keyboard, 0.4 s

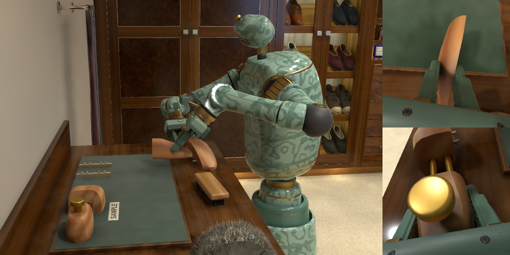R -9 482 1484, 31 51 -80, -94 1 -35, 55. L -46 417 1287, -66 75 0, 0 0 100, 19. Base. Camera 499, 0 27 96, 100 -1 0

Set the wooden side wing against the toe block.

R> x10 L> d8 f3 w13 e16 x3
